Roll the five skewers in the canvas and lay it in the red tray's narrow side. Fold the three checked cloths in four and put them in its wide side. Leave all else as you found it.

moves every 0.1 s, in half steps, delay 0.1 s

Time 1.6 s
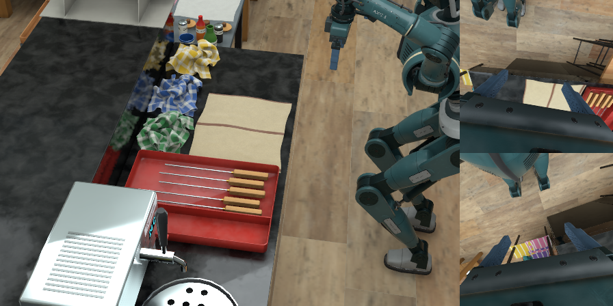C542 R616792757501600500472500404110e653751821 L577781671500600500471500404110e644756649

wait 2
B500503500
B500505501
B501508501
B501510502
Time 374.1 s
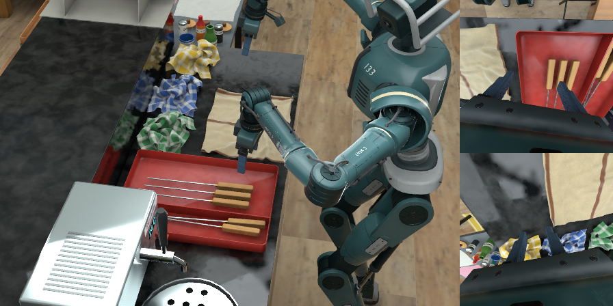C542 R513803711484599502486500401039e575757760 L510817593494600504467502406090e554773529

R544496513502500501500e536496522 L443526442494474491500
R543498512 L445526446495476494500
R526500508 L468518466497486498500
R508500503 L490506490
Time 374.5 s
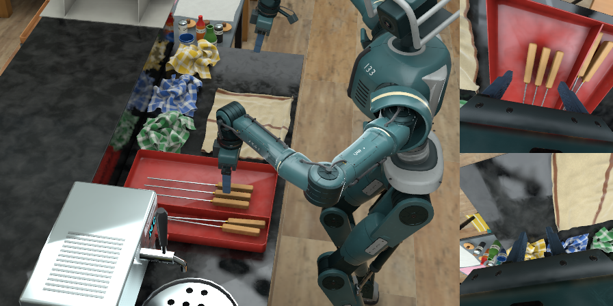C542 R522802713482598503486500401039e583756765 L499822580500600500485500401093e554774530

hold
hold
hold
hold
R501500498
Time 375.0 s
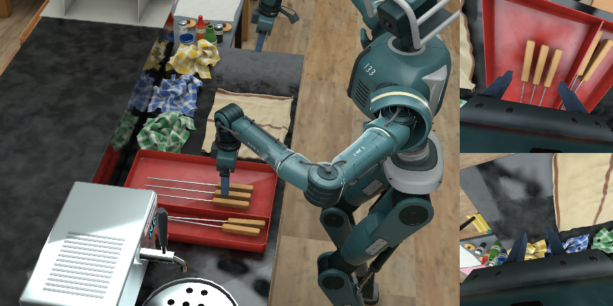C542 R522802713483598503486500401039e584757766 L498822580499600500485500401093e554774530

hold
hold
R500498500
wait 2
L498510499
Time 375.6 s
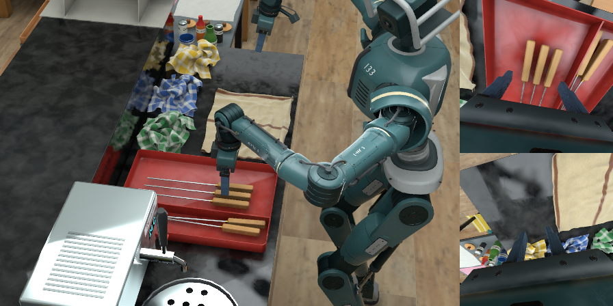C542 R522802713483598503486500401039e584757766 L498822580499600500485500401093e554774530

L497522498
L495532497
L495536497
L494536498
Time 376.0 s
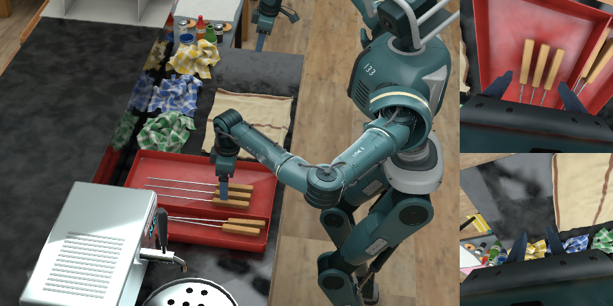C542 R522802713483598503486500401039e584757766 L497828580499600500485500401093e554776530

L494534498
L497530498
L497528498
hold
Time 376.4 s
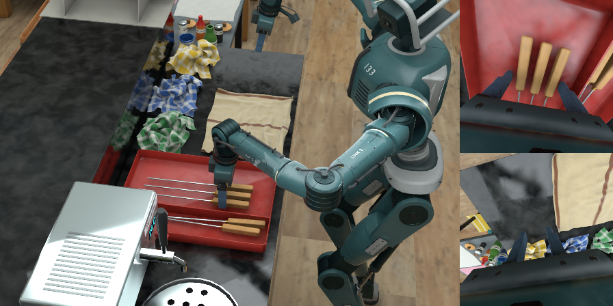C542 R522802713483598503486500401039e584757766 L496835579499600500485500401093e553779530

L500506500
L500500500
hold
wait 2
L500500500500500500494
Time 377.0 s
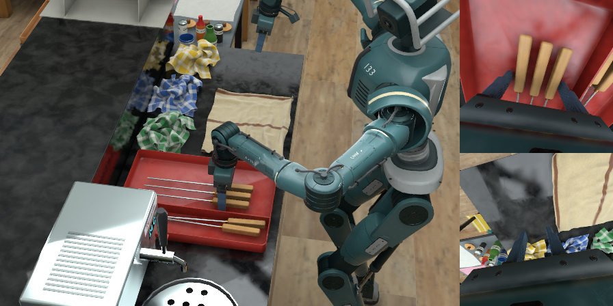C542 R522802713483598503486500401039e584757766 L496836579499600500485500401093e553779530

hold
L500500500500500500494
L500500500500500500494
L500500500500500500494
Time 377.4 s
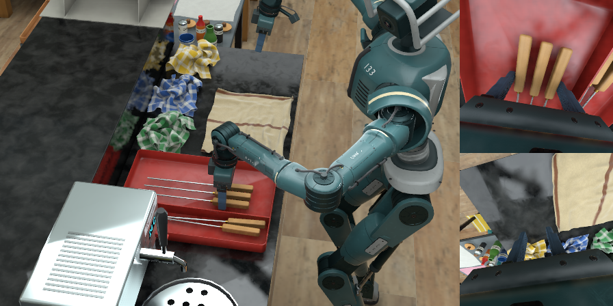C542 R522802713483598503486500401039e584757766 L496836579499600500485500401081e553779530

L500500500500500500494
L500500500500500500494
L500500500500500500494
L500500500500500500494
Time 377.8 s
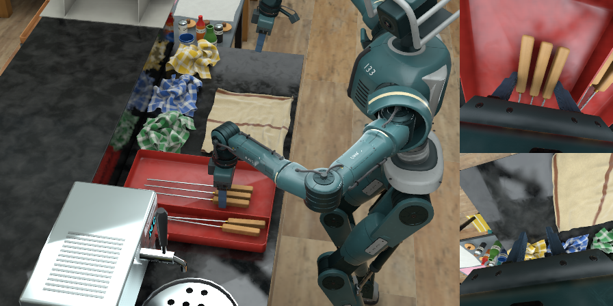C542 R522802713483598503486500401039e584757766 L496836579499600500485500401069e553779530

L500500500500500500494
L500500500500500500494
L500500500500500500494
L500500500500500500494
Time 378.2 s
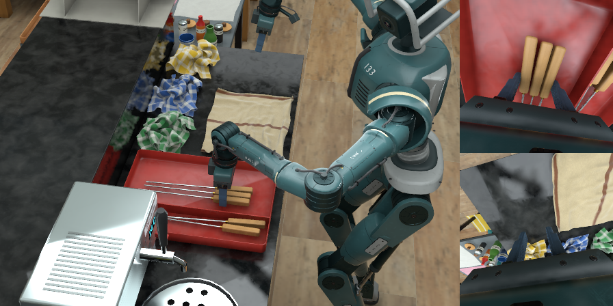C542 R522802713483598503486500401039e584757766 L496836579499600500485500401057e553779530

L500500500500500500494
L500500500500500500494
hold
L500500500500500500494
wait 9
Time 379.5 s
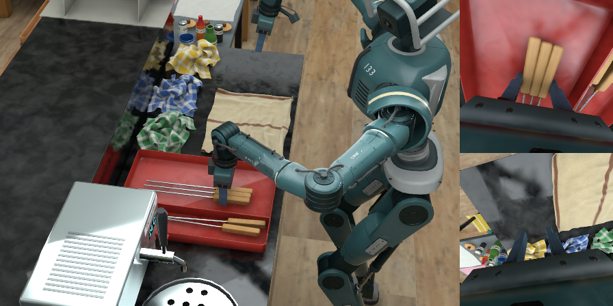C542 R522802713483598503486500401039e584757766 L496836579499600500485500401053e553779530

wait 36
L500498500
L502482501
L503464502
L505458503
L504460505
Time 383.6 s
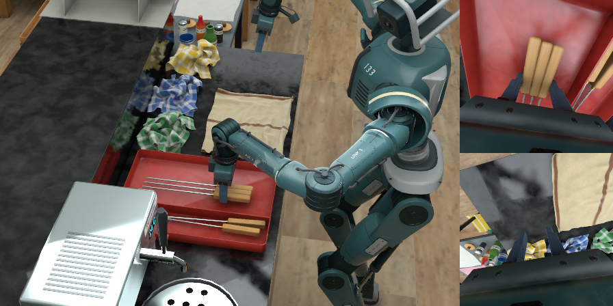C542 R522802713483598503486500401039e584757766 L497832579499600500485500401053e553778530

L507464504
L510470507499500502500
L512476508501500503500e504484498
L512482511
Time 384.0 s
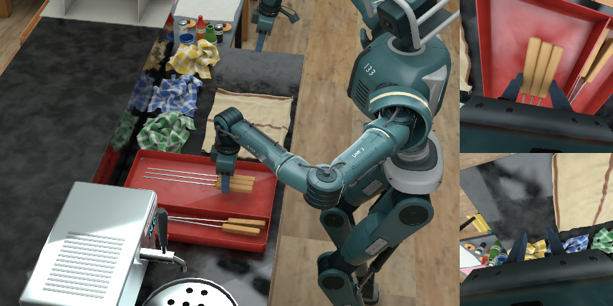C542 R522802713483598503486500401039e584757766 L498825580499600500485500401053e554776530

L516488516
L521492522
L529492532
L535492541
